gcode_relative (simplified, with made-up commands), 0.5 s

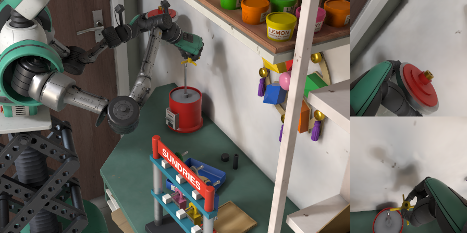R 574 -87 317, 12 40 -91, 96 -27 1, 7, tips 15 30 124, 16 60 125, 6 45 62, -10 42 56, -22 42 51. L 527 133 356, 99 -10 -11, -10 -100 0, 96, tips 14 15 122, 20 -111 120, 3 -109 125, -13 -109 121, -30 -103 103. Base. Camera 72 -1568 1147, 24 79 -57, 96 -29 0

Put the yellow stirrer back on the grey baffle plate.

T1 G91 G1 X-4.3 Y36.6 Z-21.1 A0.2 B-0.1 C1.1 S0.0
T2 G91 G1 X0.0 Y0.0 Z0.0 A0.0 B0.0 C0.0 S95.4
T2 M100 (thumb) -0.6 -1.1 -0.2
T2 M100 (little) 0.6 -1.5 -0.7
